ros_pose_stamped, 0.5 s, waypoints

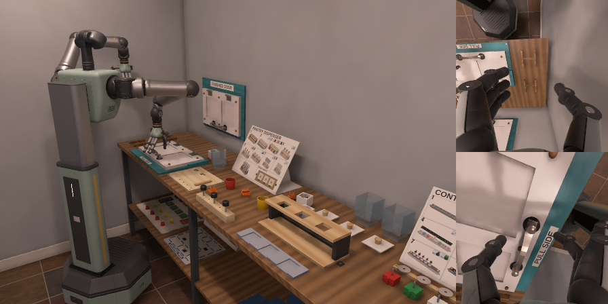R 320 -241 918, 0 1 -100, -99 16 0, 81, tips 0 -54 145, 23 101 131, 0 44 147, -23 101 130. L 578 191 1272, -1 0 -100, 63 77 -1, 76, tips 0 48 145, 23 -46 147, 0 -46 146, -23 -46 147. Base. Camera -1442 -1523 1619, 86 39 -32, 41 -91 0
right_pose: {position: {x: 0.3196, y: -0.2414, z: 0.9178}, orientation: {x: -0.647, y: 0.763, z: 0.003, w: 0.001}}
right_gripper: {position: 0.0810}
right_thumb: {thumb_x: 0.0000, thumb_y: -0.0542, thumb_z: 0.1453}
right_index: {index_x: 0.0230, index_y: 0.1006, index_z: 0.1310}
right_middle: {middle_x: 0.0000, middle_y: 0.0444, middle_z: 0.1467}
right_ring: {ring_x: -0.0230, ring_y: 0.1015, ring_z: 0.1303}
left_pose: {position: {x: 0.5780, y: 0.1910, z: 1.2717}, orientation: {x: -0.336, y: -0.942, z: 0.003, w: 0.006}}
left_gripper: {position: 0.0760}
left_thumb: {thumb_x: 0.0000, thumb_y: 0.0480, thumb_z: 0.1445}
left_index: {index_x: 0.0230, index_y: -0.0458, index_z: 0.1467}
left_middle: {middle_x: 0.0000, middle_y: -0.0457, middle_z: 0.1463}
left_ring: {ring_x: -0.0230, ring_y: -0.0459, ring_z: 0.1469}
base: {forward: 0.0000, left: 0.0000, turn_left: 0.000}

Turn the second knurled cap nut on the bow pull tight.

right_pose: {position: {x: 0.3200, y: -0.2414, z: 0.9094}, orientation: {x: -0.647, y: 0.763, z: 0.003, w: 0.001}}
right_gripper: {position: 0.0465}
right_thumb: {thumb_x: 0.0000, thumb_y: -0.0388, thumb_z: 0.1453}
right_index: {index_x: 0.0230, index_y: 0.1017, index_z: 0.1300}
right_middle: {middle_x: 0.0000, middle_y: 0.0253, middle_z: 0.1468}
right_ring: {ring_x: -0.0230, ring_y: 0.1020, ring_z: 0.1289}
left_pose: {position: {x: 0.5780, y: 0.1909, z: 1.2716}, orientation: {x: -0.336, y: -0.942, z: 0.003, w: 0.006}}
left_gripper: {position: 0.0765}
left_thumb: {thumb_x: 0.0000, thumb_y: 0.0481, thumb_z: 0.1444}
left_index: {index_x: 0.0230, index_y: -0.0462, index_z: 0.1467}
left_middle: {middle_x: 0.0000, middle_y: -0.0461, middle_z: 0.1463}
left_ring: {ring_x: -0.0230, ring_y: -0.0462, ring_z: 0.1469}
base: {forward: -0.0001, left: 0.0000, turn_left: 0.000}
